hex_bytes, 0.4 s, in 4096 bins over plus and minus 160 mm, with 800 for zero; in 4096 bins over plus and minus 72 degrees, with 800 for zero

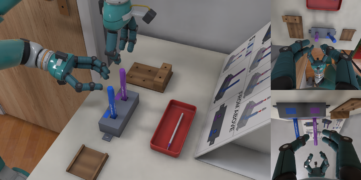R -113 540 561, 94 24 -26, 27 0 96, 34, tips 0 -26 145, 12 25 147, -12 25 146. L -46 428 538, 0 100 4, -40 4 -92, 32, tips 0 25 145, 12 -24 146, -12 -24 146. Camera 638, -2 72 69, 100 3 0

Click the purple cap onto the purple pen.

7FC8067C1800800800B9C8008008008008008008008008007FD8007CB800800800BE5800800800800800800800800800
